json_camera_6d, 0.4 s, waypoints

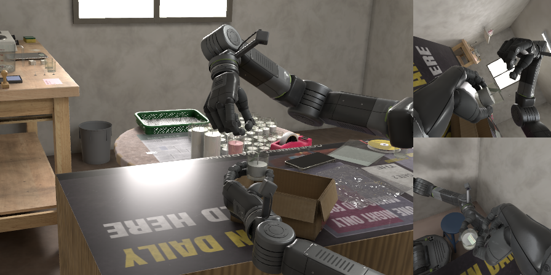R 81 -5 1169, 42 91 6, -43 26 -86, 9, tips 18 30 107, 18 64 108, 7 44 74, -10 40 66, -22 39 60. L 100 71 1175, 41 -46 79, 91 16 -39, 37, tips 16 -20 124, 24 -72 125, 6 -71 125, -10 -43 56, -22 -42 51. Camera 618, 3 -95 -31
{"right": {"position": [0.081, -0.005, 1.169], "rotation": [0.800, -0.333, -0.499, -0.432, 0.258, -0.864], "gripper": 0.009, "thumb": [0.018, 0.030, 0.107], "index": [0.018, 0.064, 0.108], "middle": [0.007, 0.044, 0.074], "ring": [-0.010, 0.040, 0.066], "little": [-0.022, 0.039, 0.060]}, "left": {"position": [0.100, 0.071, 1.175], "rotation": [-0.055, -0.876, -0.479, 0.908, 0.155, -0.388], "gripper": 0.037, "thumb": [0.016, -0.020, 0.124], "index": [0.024, -0.072, 0.125], "middle": [0.006, -0.071, 0.125], "ring": [-0.010, -0.043, 0.056], "little": [-0.022, -0.042, 0.051]}}

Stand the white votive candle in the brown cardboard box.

{"right": {"position": [0.076, -0.011, 1.170], "rotation": [0.829, -0.295, -0.475, -0.406, 0.266, -0.874], "gripper": 0.010, "thumb": [0.018, 0.030, 0.107], "index": [0.018, 0.064, 0.108], "middle": [0.007, 0.044, 0.074], "ring": [-0.010, 0.040, 0.066], "little": [-0.021, 0.039, 0.059]}, "left": {"position": [0.100, 0.071, 1.175], "rotation": [-0.055, -0.876, -0.479, 0.908, 0.156, -0.388], "gripper": 0.022, "thumb": [0.017, -0.035, 0.121], "index": [0.023, -0.064, 0.124], "middle": [0.006, -0.064, 0.123], "ring": [-0.010, -0.043, 0.056], "little": [-0.021, -0.042, 0.051]}}
